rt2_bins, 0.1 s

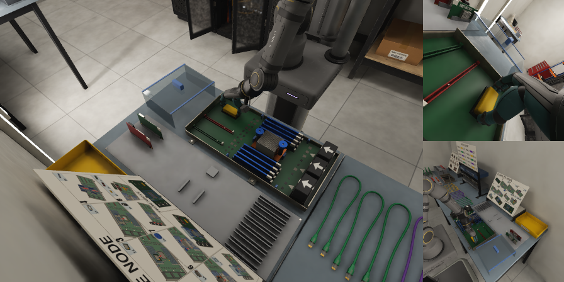R 327 -44 26, -2 -1 -100, -1 -100 1, 54, tips 12 5 105, 18 71 105, 4 72 105. Base. Camera 822 309 684, -42 -40 -81, -63 77 -5

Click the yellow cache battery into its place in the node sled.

0 128 128 128 128 128 128 125 127 118 129 128 134 128 128 132 128 128 128 128
